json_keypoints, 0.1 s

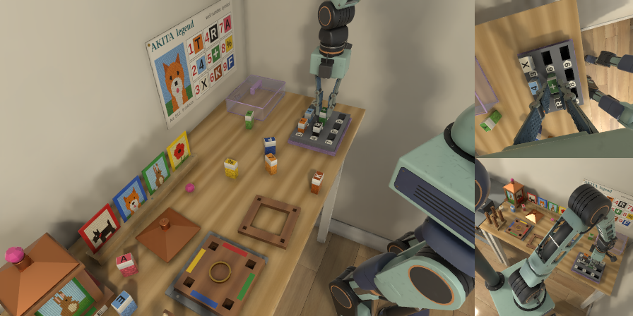R 449 -10 85, -2 -1 -100, -87 -50 2, 19. Base. Camera -118 617 642, 65 -35 -68, -53 -85 -6
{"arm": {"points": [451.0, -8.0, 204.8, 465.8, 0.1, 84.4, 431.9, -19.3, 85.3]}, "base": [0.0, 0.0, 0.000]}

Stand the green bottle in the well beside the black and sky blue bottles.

{"arm": {"points": [451.0, -8.0, 199.8, 463.8, -1.1, 79.4, 433.9, -18.1, 80.2]}, "base": [-0.3, 0.0, 0.000]}
